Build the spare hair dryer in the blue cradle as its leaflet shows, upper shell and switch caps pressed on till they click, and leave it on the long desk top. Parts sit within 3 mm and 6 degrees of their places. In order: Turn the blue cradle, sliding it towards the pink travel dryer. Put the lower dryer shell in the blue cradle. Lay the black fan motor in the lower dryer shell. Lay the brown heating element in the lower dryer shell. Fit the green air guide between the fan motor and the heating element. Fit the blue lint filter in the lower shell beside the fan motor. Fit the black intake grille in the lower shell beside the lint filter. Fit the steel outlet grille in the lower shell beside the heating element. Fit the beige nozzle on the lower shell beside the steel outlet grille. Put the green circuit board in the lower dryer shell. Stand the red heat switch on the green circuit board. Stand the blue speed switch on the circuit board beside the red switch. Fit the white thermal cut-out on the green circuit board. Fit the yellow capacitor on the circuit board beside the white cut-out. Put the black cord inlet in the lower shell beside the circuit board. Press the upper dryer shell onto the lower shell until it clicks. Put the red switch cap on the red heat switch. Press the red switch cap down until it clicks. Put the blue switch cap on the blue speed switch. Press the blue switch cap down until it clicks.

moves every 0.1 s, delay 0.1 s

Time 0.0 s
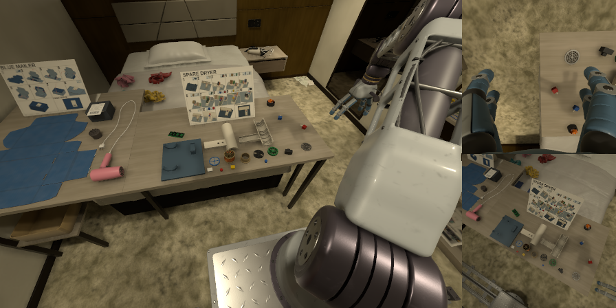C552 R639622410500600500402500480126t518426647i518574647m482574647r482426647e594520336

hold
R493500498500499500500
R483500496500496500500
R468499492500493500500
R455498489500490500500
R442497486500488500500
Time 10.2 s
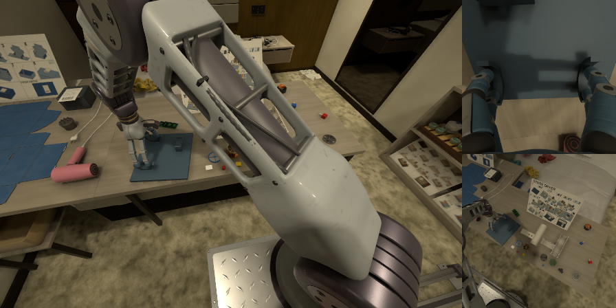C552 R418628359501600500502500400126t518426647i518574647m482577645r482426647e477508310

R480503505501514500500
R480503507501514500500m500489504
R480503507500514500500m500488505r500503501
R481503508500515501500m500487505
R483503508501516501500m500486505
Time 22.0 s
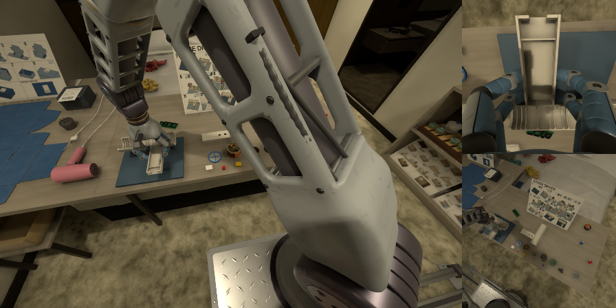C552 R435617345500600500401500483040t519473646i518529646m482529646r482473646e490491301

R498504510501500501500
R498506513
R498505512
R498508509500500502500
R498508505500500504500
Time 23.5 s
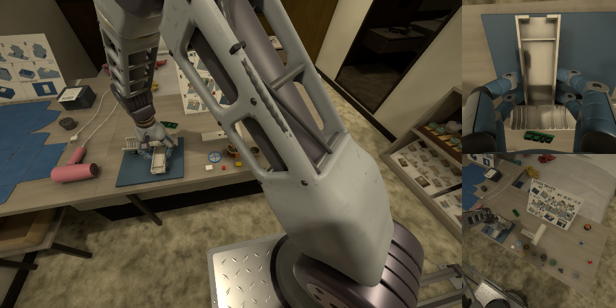C552 R434625351498600500402498483040t519473646i518529646m482529646r482473646e487496306

R499503500
R500503500
R500502500
hold
hold
hold
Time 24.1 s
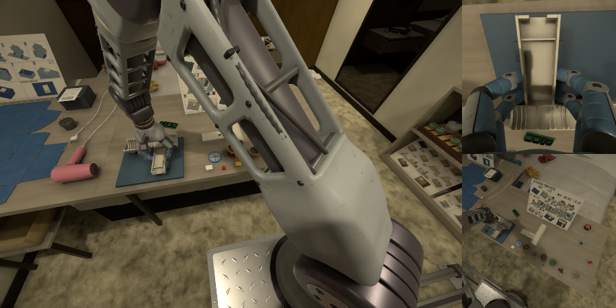C552 R434626351500600500402500483040t519473646i518529646m482529646r482473646e486497306

Rt500509498i500486497m500486497r500512497
Rt500499500i500499500m500499500r500501500
Ri500501500m500501500r500499500
hold
Rt500499500i500500499m500500499r500499500
Ri500501500m500501500r500499500
Rt500495500i500504500m500504500r500494500
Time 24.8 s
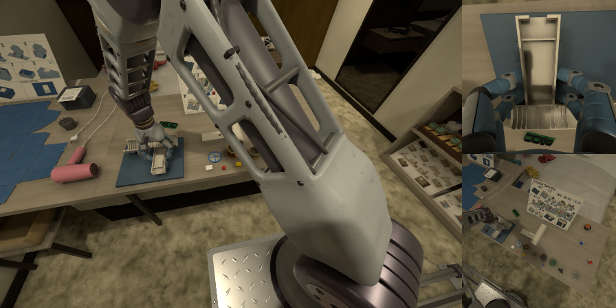C552 R434626351500600500402500483045t519471647i518531646m482531646r482471646e486497306

Rt500492500i500509500m500509500r500489500
Rt500491500i500509500m500509500r500486500
Ri500506500m500506500r500487500
Ri500502500m500502500r500490500
hold
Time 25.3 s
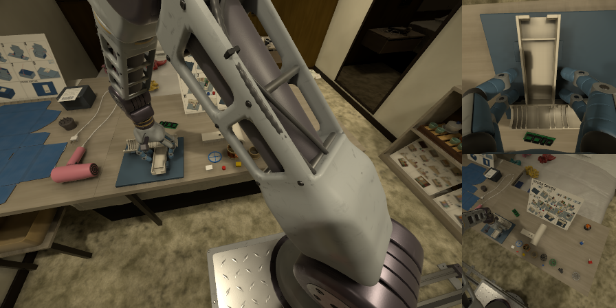C552 R434626351499600500402500483063t519461647i518540646m482540647r482458646e486497306

Rt500499500
Rr500498500
Rr500500501
Rr500501500
Rr500502500
R500495500t500498500i500502500m500502500r500501500
R500484500
R506476507501500500500r500501500
R517474520r500502500
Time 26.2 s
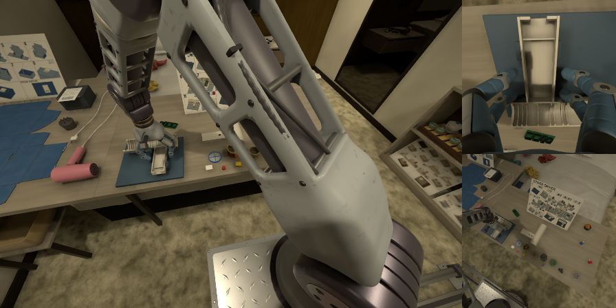C552 R434622352499600501402499483067t519459647i518541646m482541646r482456647e489494305

R529479535502499501500
R538485546503499501500
R544490552504500501500
R545491554504500501500
R545490554504499501500
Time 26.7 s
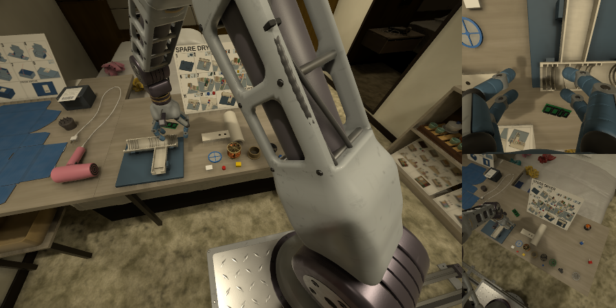C552 R452613373498600505402499482067t519458647i518542646m482542646r482458647e501491312

R545492554503499501500
R544496552503500501500
R540502548504500501500
R532506539
R524508528502500501500
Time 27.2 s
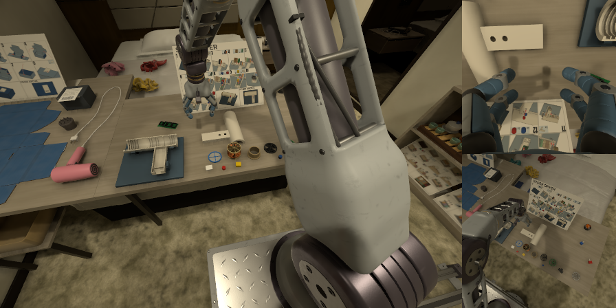C552 R472611398495599510402497481068t519458647i518542646m482542646r482458647e511494322

R514507517502500500500
R506504507
hold
hold
hold
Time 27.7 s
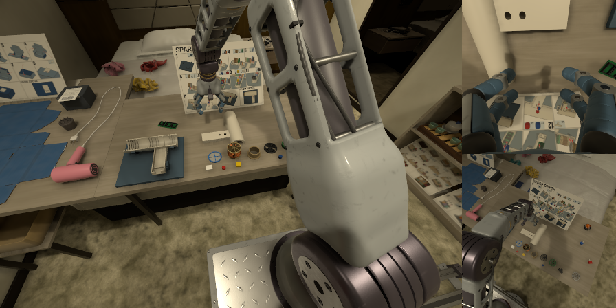C552 R479613406495599513402497481068t519458647i518542646m482542646r482458647e514497326

B500497500
B500489500
B500476500
B500463500
B500452500
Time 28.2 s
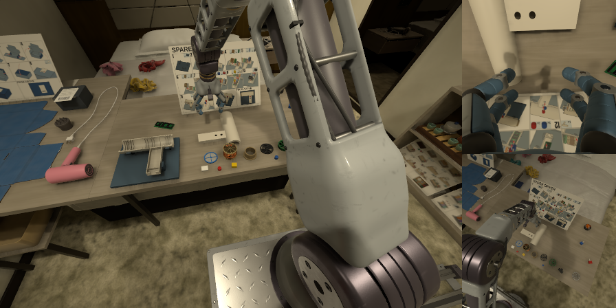C552 R479613406495599513402498481068t519458647i518542646m482542646r482458647e512497326

B500444499
B500438499
B500434500
B500433500
B500435500
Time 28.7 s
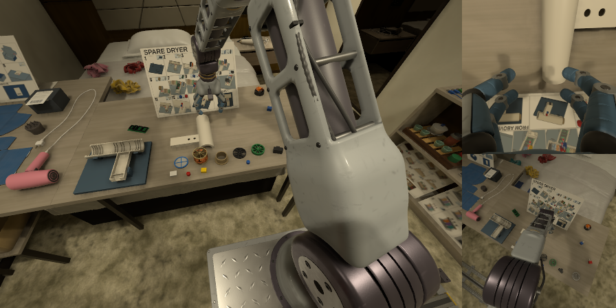C552 R479613406495599513402498481068t519458647i518542646m482542646r482458647e514497326

B500439499
B500446500
B500455500
B501466500
B501477500
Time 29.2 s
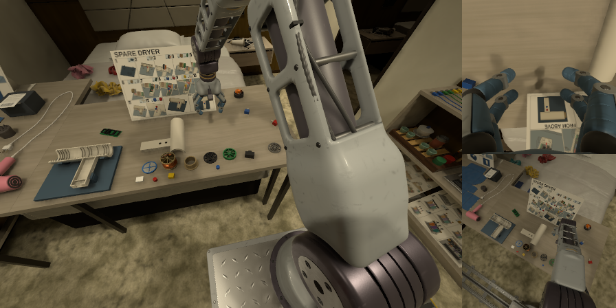C552 R479613406495599513402497481068t519458647i518542646m482542646r482458647e514497326

hold
R500499500
hold
hold
hold
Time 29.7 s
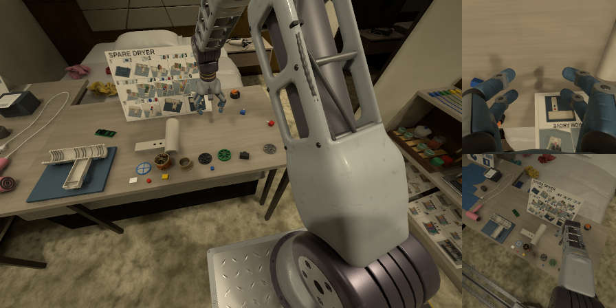C552 R479613406495599513402498481068t519458647i518542646m482542646r482458647e514497326

R504493507
R508484515
R514475527501500500500
R519470537
R526473548502500499500
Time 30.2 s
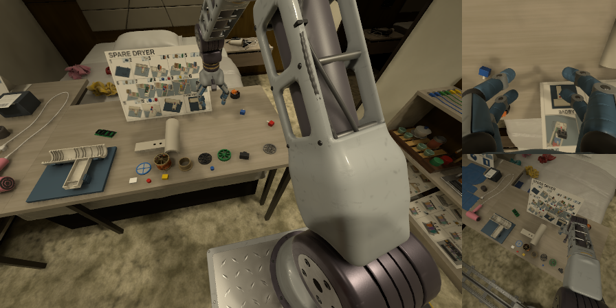C552 R485604416495599514402498481068t519458647i518542646m482542646r482458647e517498329

R529482555
R530503557502500500500
R530522557502499500500
R529534555502499499500
R528537553503500499500
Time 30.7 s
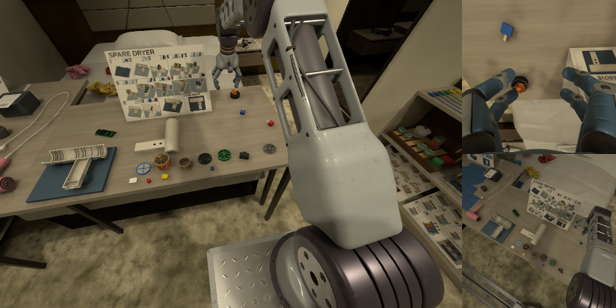C552 R499605442496599516402499480068t519458647i518542646m482542646r482458647e522512342

R524537546
R519535538502500500500
R513527525
R508516515
R503506507
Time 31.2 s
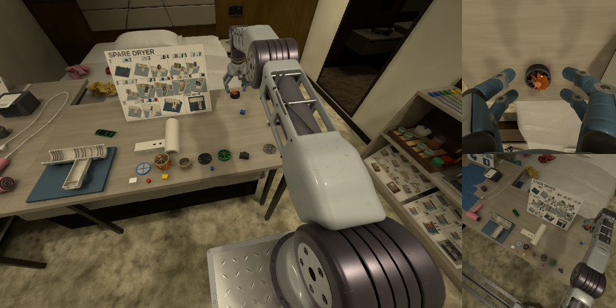C552 R509622462496598518402500480068t519458647i518542646m482542646r482458647e527549358

R500503503501500500500
hold
hold
R500500500
hold
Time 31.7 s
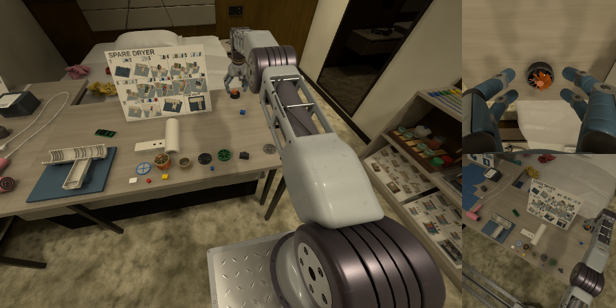C552 R509623462496598519402500480068t519458647i518542646m482542646r482458647e527550358

R500502499
R500505498
R500509497
R499512497
R499514498
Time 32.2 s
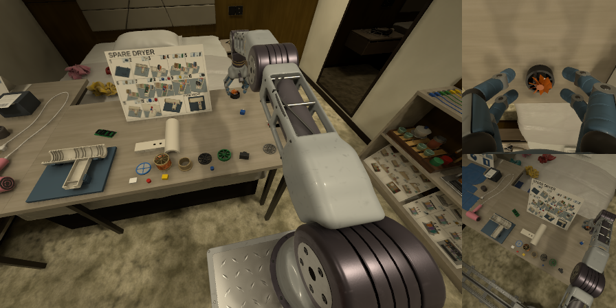C552 R509626461496598519402500480068t519458647i518542646m482542646r482458647e527548358

R500514499
R501514500
R500510500
R500508500t500503500i500496500m500496500r500503500
R500505500t500507500i500493500m500493500r500507500
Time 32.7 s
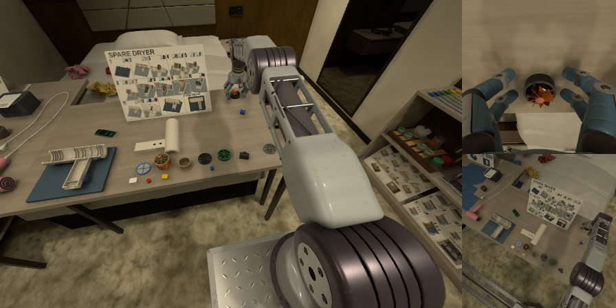C552 R509632461496598519402500480067t519458647i518542646m482542646r482458647e527550358

R500504500t500510500i500490500m500490500r500510500
Rt500507500i500494500m500494500r500507500
Rt500505499i500493499m500493499r500507499
Rt500508498i500486497m500485497r500514497
Rt500514496i500479494m500477494r500523494
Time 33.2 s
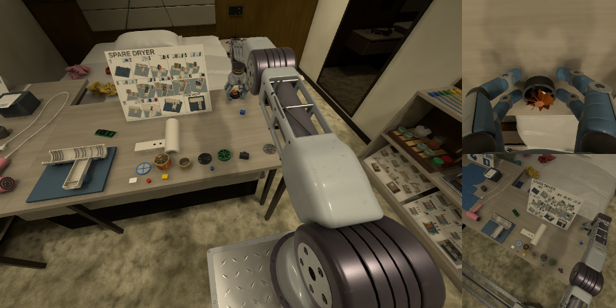C552 R509633461496598519402500480047t519469646i518531646m482534646r482466647e527551358

Ri500481495m500477494r500523494
Ri500489497r500523494
Rt500491504i500514505m500496501r500505501
Rt500490504r500506501
Rm500494500r500507500
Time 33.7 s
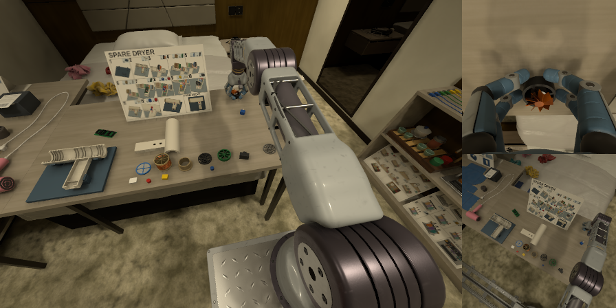C552 R509633461496598519402500480033t519474646i518523645m482533647r482466647e527551358

Ri500506501r500508499
Rm500492499r500509499
Rm500491499r500510499
Rm500490499r500511498
R500499500m500489498r500512498
R500494500
R500486499m500488498r500513497
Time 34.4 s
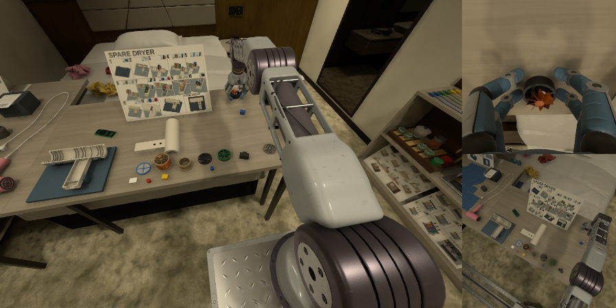C552 R509632461496598519402500480042t519472647i518529647m482533648r482467648e527550358

R498475493499501500500m500487497r500514497
R494468485497503499500m500486497
R488469469493507499500r500515497
R482476454489511499500m500485497r500516496
R477483444487513499500m500484496
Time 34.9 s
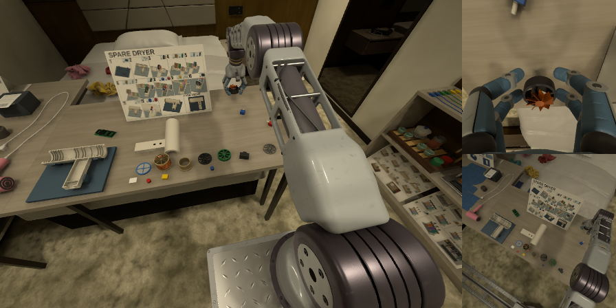C552 R505619449499599510401500489042t519471647i518529647m482533647r482467647e524532353

R473491441485514499500m500483496r500517496
R471494440484515500500r500518496
R469495441484516501500m500482495r500518495
R466494443484516502500m500481495r500519495
R463495444483516503500
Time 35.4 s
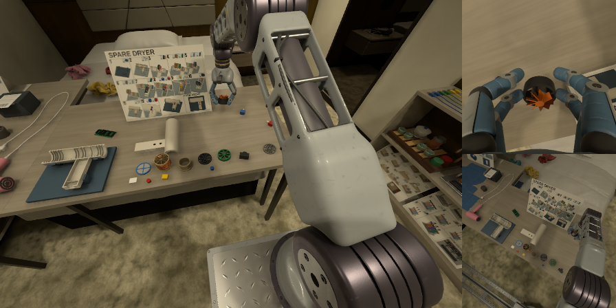C552 R491615421498599487401500513042t519471647i518529647m482533647r482467647e519519345

R460495446483516504500m500480495r500520495
R458495448483517505500m500479494r500521494
R456494450484517506500
R454495452484517507500m500478494r500522494
R451495455484517509500m500477494
